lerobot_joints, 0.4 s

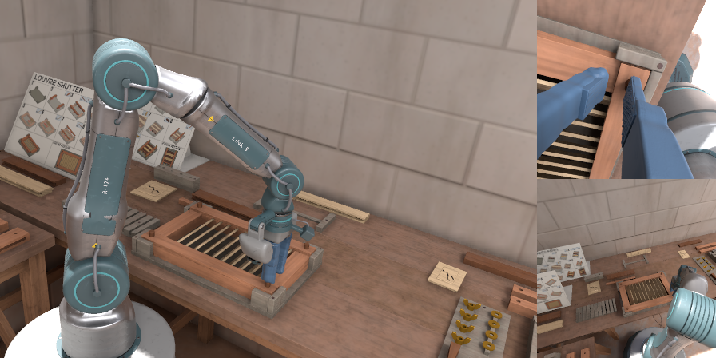R joints 62 3 127 0 51 -132, 206 -329 80, -1 0 -100, -94 34 1, 21. Torso joints 27. Base. Camera -753 -432 761, 90 12 -42, 18 -98 10
{"j1.pos": 61.7, "j2.pos": 2.9, "j3.pos": 126.7, "j4.pos": -0.3, "j5.pos": 50.6, "j6.pos": -131.6, "grip.pos": 24, "t1.pos": 27.4, "forward.pos": 0.0, "left.pos": 0.0, "turn_left.pos": 0.0}

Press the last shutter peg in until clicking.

{"j1.pos": 56.7, "j2.pos": -2.6, "j3.pos": 121.6, "j4.pos": 0.0, "j5.pos": 61.4, "j6.pos": -126.8, "grip.pos": 70, "t1.pos": 27.3, "forward.pos": 0.1, "left.pos": 0.0, "turn_left.pos": 0.0}
